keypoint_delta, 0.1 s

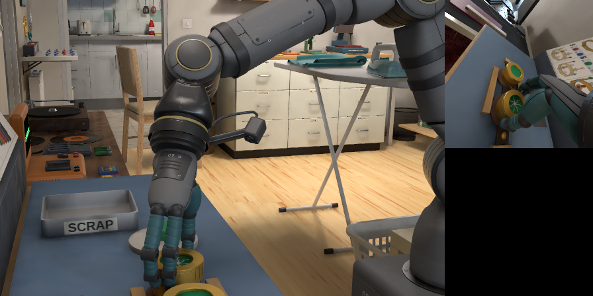R -46 246 533, 0 100 1, -24 1 -97, 61, tips 13 3 104, 18 76 105, 3 76 105. Camera 306, 0 23 97, 100 -1 0

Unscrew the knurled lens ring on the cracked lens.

R500501501542500477455499519t500499500i500500500m500501500
